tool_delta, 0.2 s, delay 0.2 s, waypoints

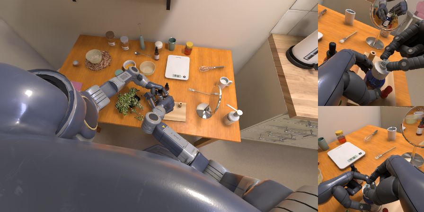R 18 640 335, -25 72 65, 93 -1 36, 1, tips 15 35 124, 16 57 126, 7 45 63, -10 43 56, -22 42 51. L 15 708 346, 30 56 -77, -93 0 -36, 37, tips 15 -19 124, 24 -71 125, 6 -71 125, -10 -43 56, -22 -42 50. Base. Head 22 66. Camera 783, 0 91 41, 100 0 0

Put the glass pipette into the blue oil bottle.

R497500503501500500499t501509497i501491497m500499501r500499500l501499501 L500500500501500500486t502462487i498518495m499517494r500501500l500500500 B500500500 E500500
